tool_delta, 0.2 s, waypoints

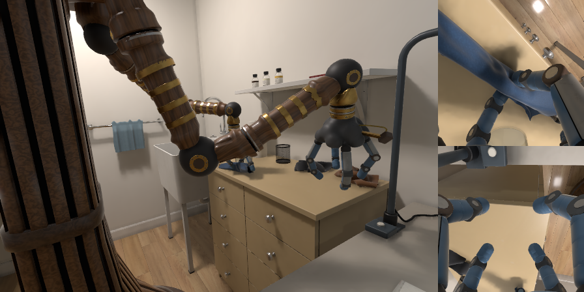R 345 224 630, 12 97 22, -95 5 30, 89, tips 0 -54 179, 54 0 179, 0 54 179, -54 0 179. L 66 311 1107, -1 100 2, -87 0 -50, 9, tips 0 16 176, 140 0 161, 0 -13 175, -140 0 161. Base. Camera 494, -1 18 98, 100 7 0

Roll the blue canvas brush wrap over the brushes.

R500500500500500500500t500500500i500500500m500500500r500500500 L498498505500501500491t500498499i500500500m500503498r501500500 B500500500
